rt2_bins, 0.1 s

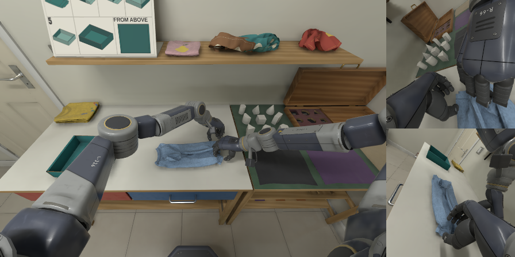R 509 -131 852, 7 14 -99, 46 87 16, 31, tips 15 24 125, 21 69 126, 4 69 125, -13 70 122, -27 73 110. L 620 -111 854, -2 3 -100, -44 90 4, 31, tips 15 -24 124, 21 -70 125, 4 -70 125, -13 -70 122, -27 -73 109. Base. Head 0 46. Camera 116 -1 1444, 69 0 -72, 0 -100 0

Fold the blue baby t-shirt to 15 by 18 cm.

0 128 129 126 128 128 131 173 128 128 128 128 128 128 128 128 128 128 128 128 128 128 128 128 125 125 129 128 127 172 128 128 128 128 128 128 128 128 128 128 128 128 128 128 128 128 128 128 128 128
